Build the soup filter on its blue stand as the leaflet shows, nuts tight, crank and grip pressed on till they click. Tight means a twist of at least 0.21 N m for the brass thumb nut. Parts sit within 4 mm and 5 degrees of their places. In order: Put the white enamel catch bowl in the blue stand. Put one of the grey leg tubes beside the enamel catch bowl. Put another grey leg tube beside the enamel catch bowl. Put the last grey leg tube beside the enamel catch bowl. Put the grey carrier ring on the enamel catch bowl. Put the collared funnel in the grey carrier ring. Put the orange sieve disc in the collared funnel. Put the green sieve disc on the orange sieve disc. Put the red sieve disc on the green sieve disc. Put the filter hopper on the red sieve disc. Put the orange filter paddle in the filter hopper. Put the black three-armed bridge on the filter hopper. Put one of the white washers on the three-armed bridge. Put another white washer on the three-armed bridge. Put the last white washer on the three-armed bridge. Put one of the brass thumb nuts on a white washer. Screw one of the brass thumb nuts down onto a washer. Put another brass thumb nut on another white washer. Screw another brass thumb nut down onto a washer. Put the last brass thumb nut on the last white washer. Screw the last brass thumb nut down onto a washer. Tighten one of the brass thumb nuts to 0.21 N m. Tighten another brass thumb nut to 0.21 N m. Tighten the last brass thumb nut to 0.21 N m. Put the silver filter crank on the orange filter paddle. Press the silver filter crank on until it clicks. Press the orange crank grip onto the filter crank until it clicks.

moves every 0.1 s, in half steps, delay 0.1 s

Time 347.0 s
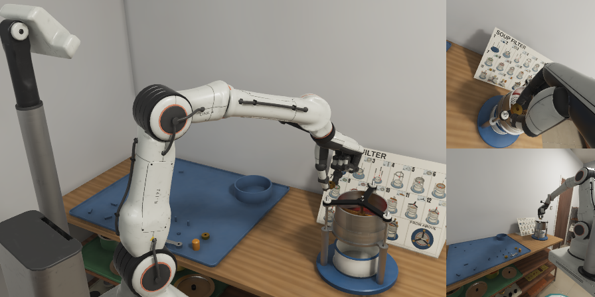C525 R576679566499600500576501565011t521542676i522585678m509564589r485561580l469559573e468592489

R589510438499494497500
R580514445499494497500
R568514453501496498500
R556510461501496498500
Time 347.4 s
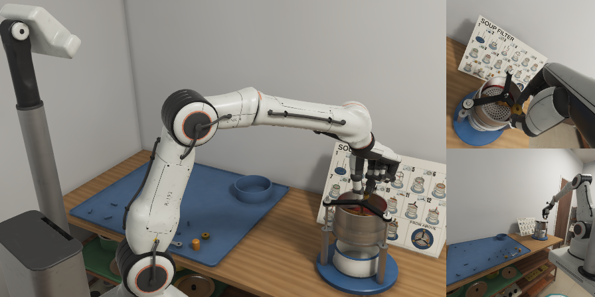C525 R598682552499600500572500570011t521542676i522585678m509564589r485561580l469559573e484597490

R544506467
R534504475499498497500
R523504481
R513502490
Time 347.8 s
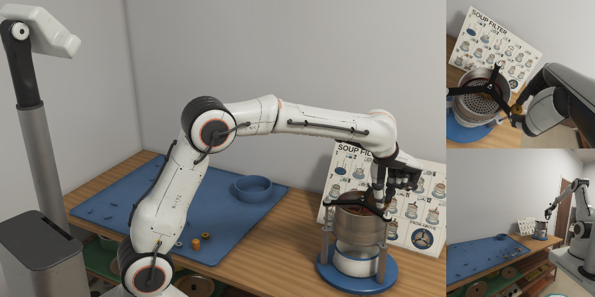C525 R607684545500600500570500571011t521542676i522585678m509564589r485561580l469559573e490600490

R504498495
hold
hold
hold
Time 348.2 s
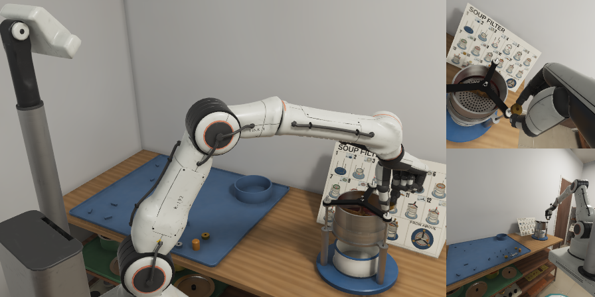C525 R609684544500600500570500571011t521542676i522585678m509564589r485561580l469559573e491601490

hold
R495498502
hold
hold
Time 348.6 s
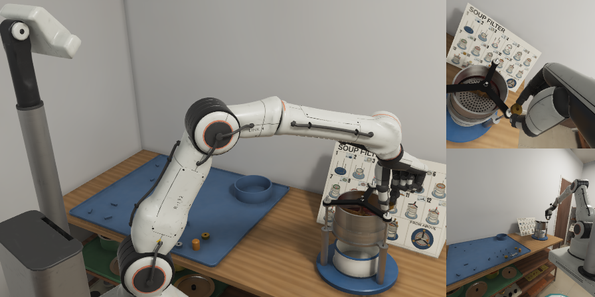C525 R609684545500600500570500571011t521542676i522585678m509564589r485561580l469559573e491601490

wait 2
R498500499
R499502497502500501500
R500506496
R499508497
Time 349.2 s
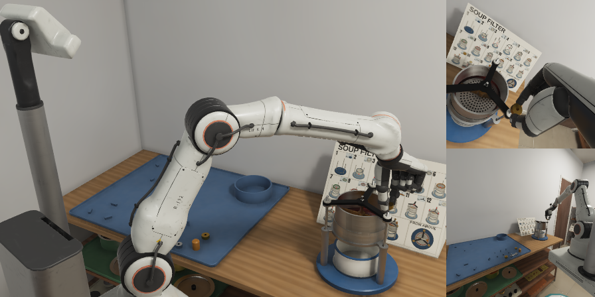C525 R609685544500600500570500571011t521542676i522585678m509564589r485561580l469559573e491601490

R498508499501500498500
R498508499
R498508499
R498508499
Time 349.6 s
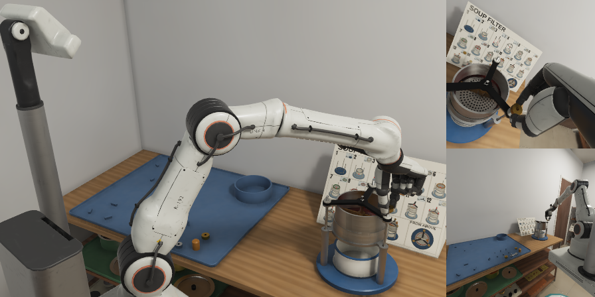C525 R609687544501600501570499571011t521542676i522585678m509564589r485561580l469559573e491601490

R496508498
R496508498
R498506499
hold
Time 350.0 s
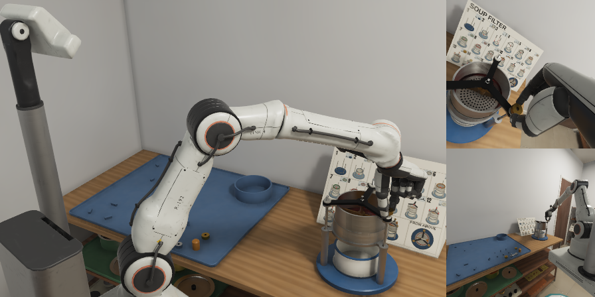C525 R609689544501600501570499571011t521542676i522585678m509564589r485561580l469559573e492601490

R498498499
hold
hold
Rt503513497i501489497r500501499
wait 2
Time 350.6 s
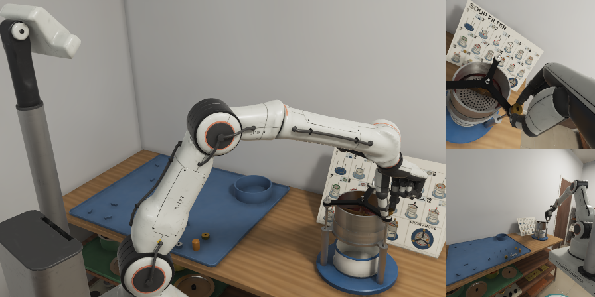C525 R609689544501600501570499571011t521542676i522585678m509564589r486561580l469559572e492601490

Rt501509498i502491498m500500501r500499501l500500501
Rt500497500i500503500m500500503r500499503l500499502
Rt499495500i501505500m500499504r500499503l501499503
Rt493497500i506503500m500500504r500499503l501499503
Rt486502500i512498500m500500503r500500503l501500503
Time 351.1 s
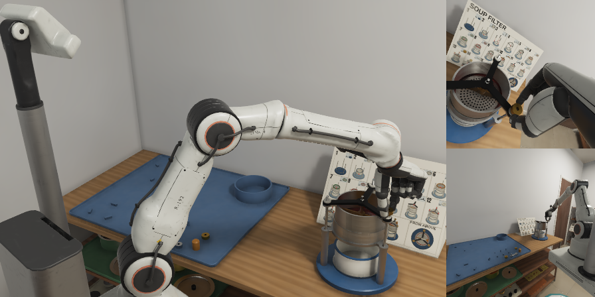C525 R609689544501600501570499571015t521540676i523588678m509564591r486560582l469558575e492601490

Rt483507500i515493500m500500503
Rt488509500i512491500r500500502
Rt497510500i504491499m500500502l500500501
Rt505512499i496489497r500499502
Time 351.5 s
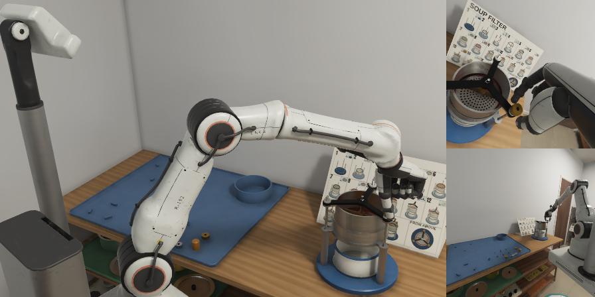C525 R609689545501600501570499571005t503546677i541581678m509564595r486560586l469558577e492601490

Rt510513498i493487496m500500501l501499501
Rt511507500i494490497m500500501
Rt511506500l501500501
Rt512507499i494491496m500500501
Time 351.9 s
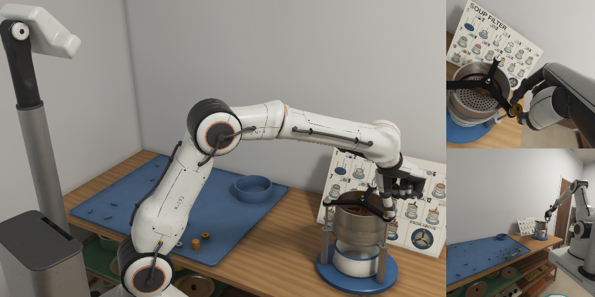C525 R609689545501600501570499571000t505551676i538578678m509564597r486559587l469557579e492601490

R496498498t512507498i493491496
Rt513508497i492491495r500500501
Rt513509497i492490495
Rt513511496i493489495
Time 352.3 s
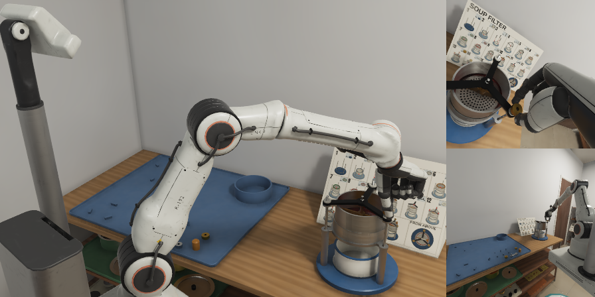C525 R609689544501600501570499571007t512545677i531583678m509564598r486559588l470558579e492601490

Rt512512496i495488495
Rt510514496i497487496
Rt504499500i498500500m500500501l500500501
Rt501496500i499503500
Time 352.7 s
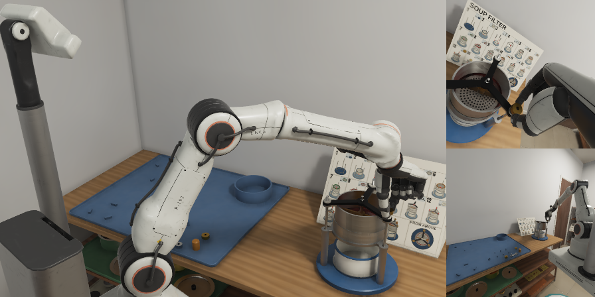C525 R609690544501600501570499571011t520543677i523585678m509564598r486559588l470558579e492601490

Rt500495500i500504500
Rt497497499i504503499
Rt489501500i510500500
Rt484506500i515495500
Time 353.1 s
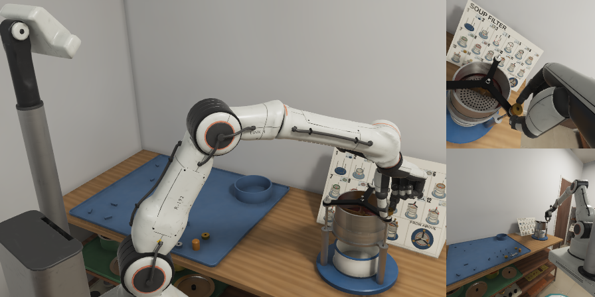C525 R609689545501600501570499571017t520538676i524589678m509564599r486559589l469558580e492601490

Rt484509500i514491500
Rt493510499i507491499
Rt503511499i499490498
Rt510512499i494488497
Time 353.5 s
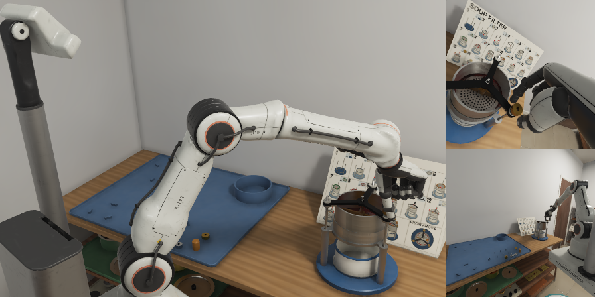C525 R609689545501600501570499571002t502548676i540580677m509564599r486559589l469558580e492601490

Rt510511499i493488497
Rt511507500i494491497
Rt511506499i494491496
Rt512507499i494491496
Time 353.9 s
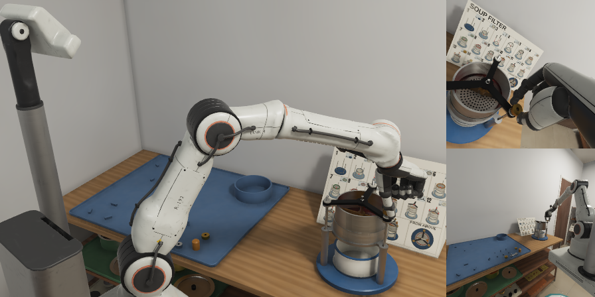C525 R609689545501600501570499571000t506550677i537579678m509564599r486559589l469558580e492601490

Rt513508497i493491495
Rt514509497i493490495
Rt514510496i493490495
Rt513512496i494488495
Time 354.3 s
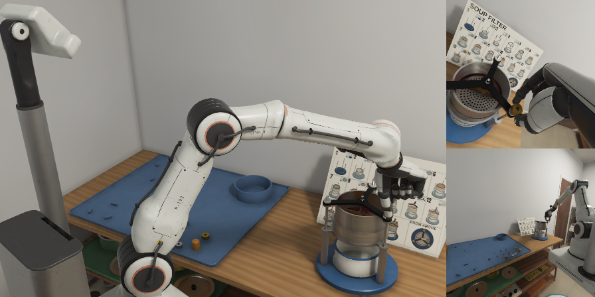C525 R609689545501600501570499571008t513544677i530584678m509564599r486559589l469558580e492601490

Rt512513496
Ri498487496
Rt502498500i498502500
Rt500495500i499505500
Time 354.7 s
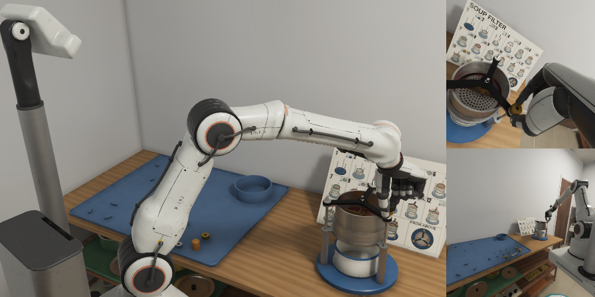C525 R609689544501600501570499571011t521543676i523585678m509564598r486559589l469558580e492601490

Rt498495500i502504500
Rt492499500i508501500
Rt486504500i514496500
Rt483508500i515492500
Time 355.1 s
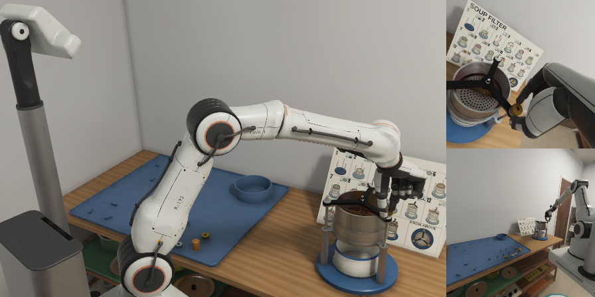C525 R609689544501600501570499571017t518538676i525589678m509564599r486559589l469558580e492601490

Rt489509500i510491500
Rt499510500i502491499
Rt507512499i495489497
Rt511513498i493487496
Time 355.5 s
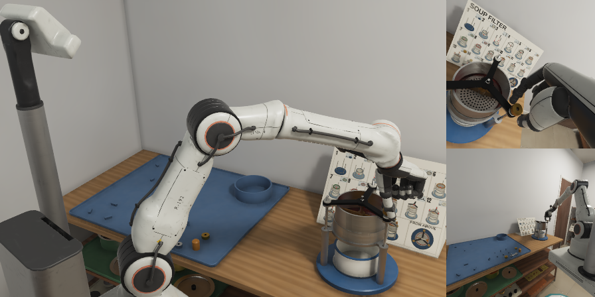C525 R609689545501600501570499571000t504550677i540579678m509564599r486559589l469558580e492601490

Rt511507499i494490497
Rt511507499i494491496
Rt512507499i494491496
Rt512508498i493491496
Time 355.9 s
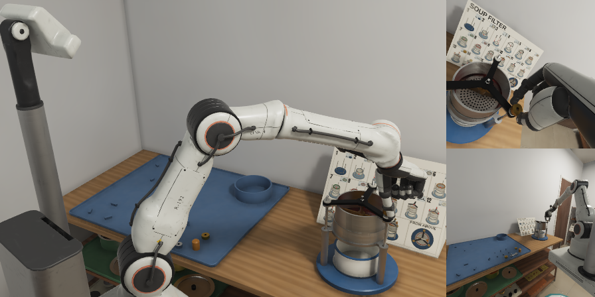C525 R609689545501600501570499571001t506549677i537579678m509564599r486559589l469558580e492601490

Rt514509497i493491495
Rt514510497i493490495
Rt514511496i494488495
Rt512512496i495487495
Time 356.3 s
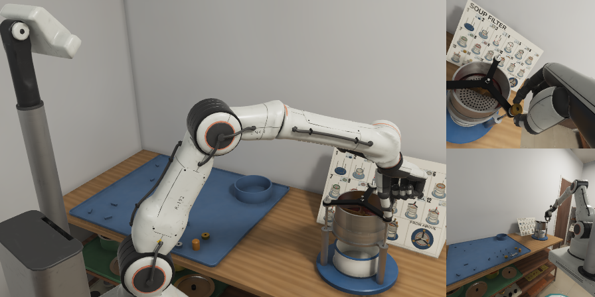C525 R609689544501600501570499571009t514544677i528585678m509564599r486559589l469558580e492601490

Rt510513496i497487496
Rt503499500i497501500
Rt501496500i499504500
Rt499495500i500504500
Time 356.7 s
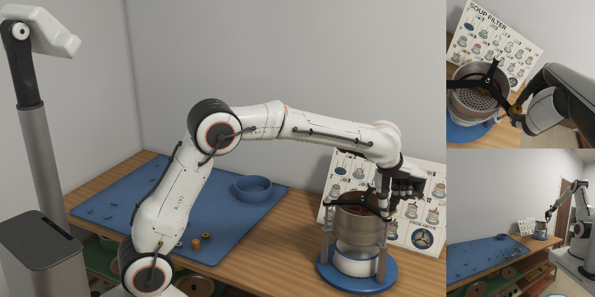C525 R609690544501600501570499571012t521542677i522586678m509564598r486559589l469558580e492601490

Rt495497500i505502500
Rt488502500i512499500
Rt484507500i516494500
Rt485509500i513492500
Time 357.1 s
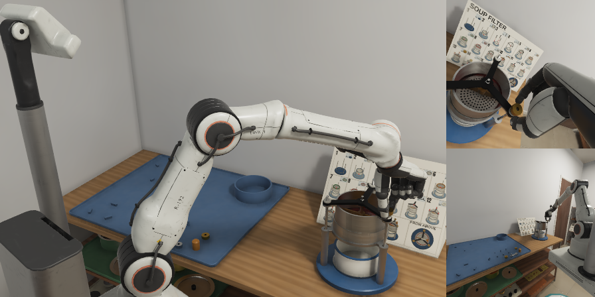C525 R609689545501600501570499571015t512539677i532588678m509564599r486559589l469558580e492601490

Rt494509499i505491499
Rt504511499i497489498
Rt510513498i493487496
Rt512508500
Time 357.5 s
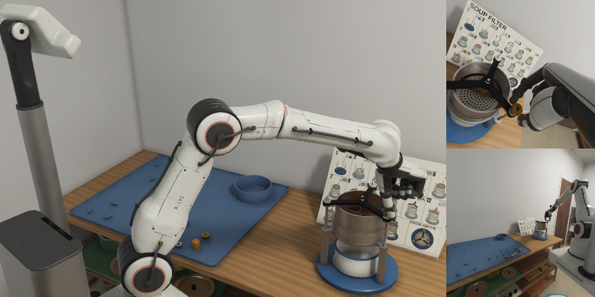C525 R609689545501600501570499571000t504550676i539579678m509564599r486559589l469558580e492601490

Ri494490497
Rt512507499i494491496
Rt512507498i493490495
Rt513508497i493490495
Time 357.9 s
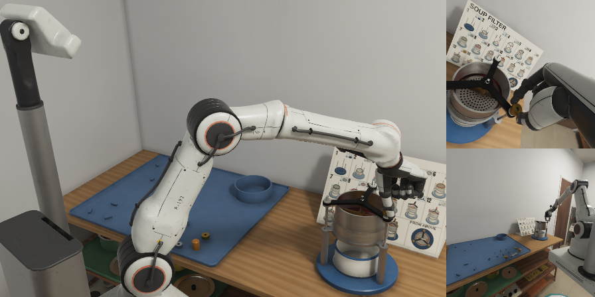C525 R609689545501600501570499571003t507548677i536581679m509564599r486559589l469558580e492601490

Rt514509497i493489495
Rt513510496i493489495
Rt512512496i494488495
Rt510513496
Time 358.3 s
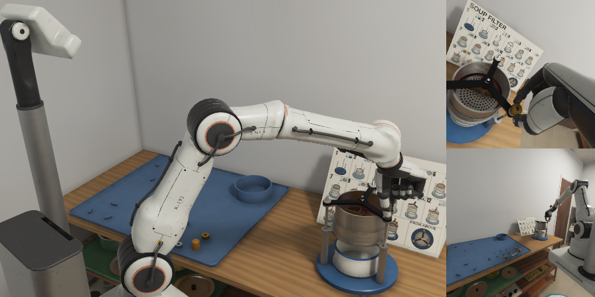C525 R609689544501600501570499571009t515544677i528585678m509564599r486559589l469558580e492601490

Rt504499500i497500500
Rt502497500i499503500
Rt501495500i499504500
R498498499t497497500i502503500
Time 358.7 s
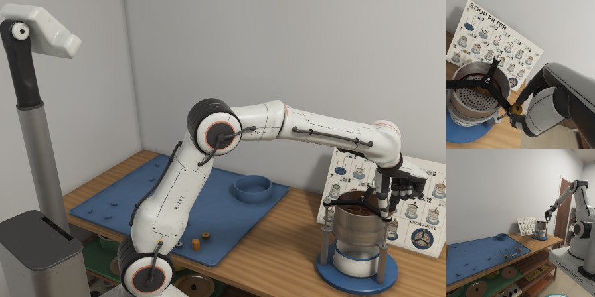C525 R609689544501600501570499571014t521540676i523588678m509564599r486559589l469558580e492601490

Rt491500500i509500500
Rt484505500i514496500
Rt484509500i515492500
Rt491509499i509491499
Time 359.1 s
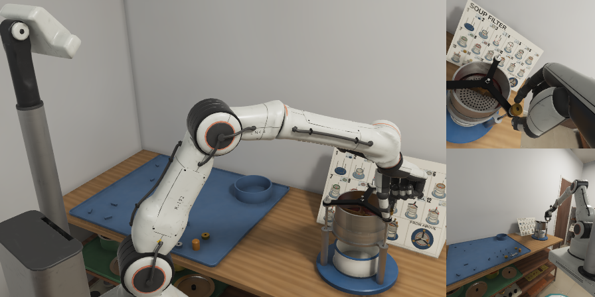C525 R609689544501600501570499571013t508541677i535587678m509564599r486559589l469558580e492601490

Rt501510499i501490498
Rt508512499i494488497
Rt510512499i492487496
Rt511507500i494490497
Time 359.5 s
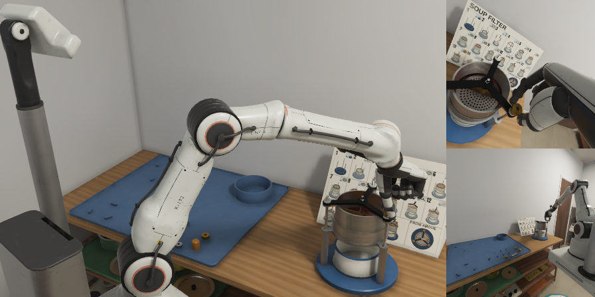C525 R609689545501600501570499571000t505551676i539578678m509564599r486559589l469558580e492601490

Ri494491496
Rt512507499i494491496
Rt512508497i493490495
Rt513509496i493490495
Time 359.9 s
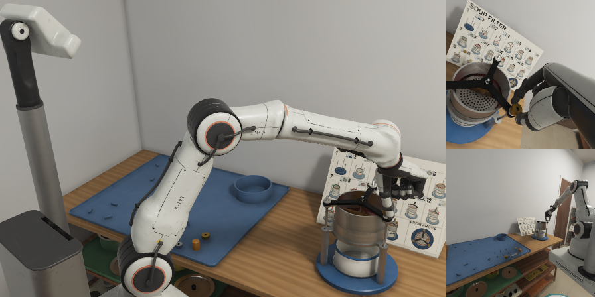C525 R609689545501600501570499571004t509547677i535581678m509564599r486559589l469558580e492601490

Rt513510496i492489495
R496498498t512511496i493488495
Rt511513497i495487496
Rt509514496i498487496
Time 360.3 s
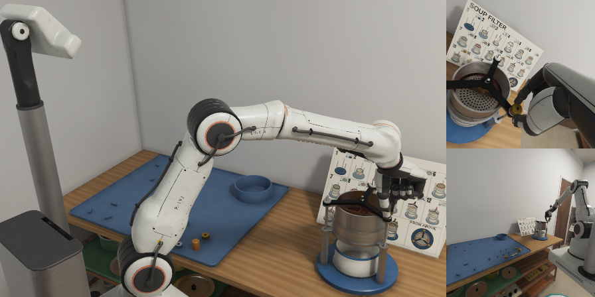C525 R609690544501600501570499571010t518543676i524585678m509564599r486559589l469558580e492601490

Rt503498500i499502500
Rt501495500i500504500
Rt499496500i501504500
Rt493498500i506502500
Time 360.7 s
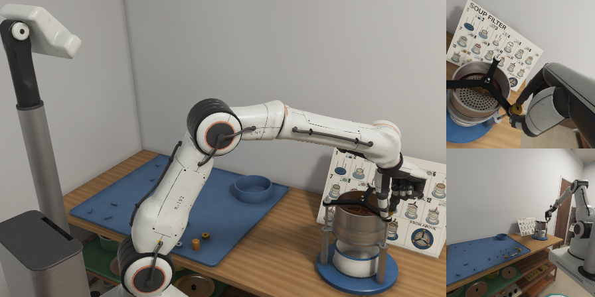C525 R609690544501600501570499571016t522539677i522588678m509564599r486559589l469558580e492601490

Rt486503500i513498500
Rt483508500i516493500
Rt488510499i512491499
Rt497510500i503491499
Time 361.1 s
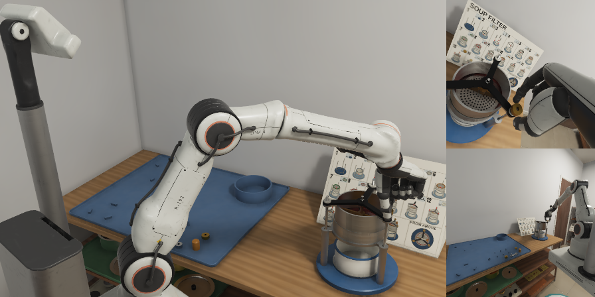C525 R609690544501600501570499571013t507541677i536586678m509564599r486559589l469558580e492601490

Rt506511499i496489497
Rt510512499i493487497
Rt511507499i494490497
Ri494491497
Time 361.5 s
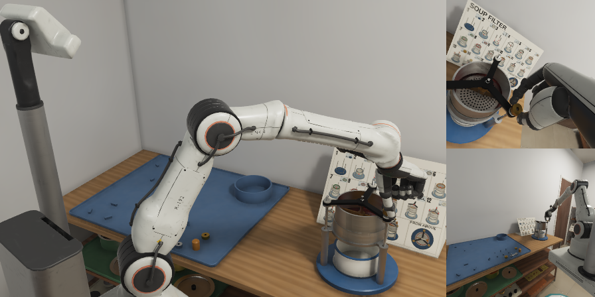C525 R609690545501600501570499571000t505551676i539578678m509564599r486559589l469558580e492601490

Rt512506499i494491496
Rt512508498i493491495
Rt513508497i493491495
Rt513509497i493490495
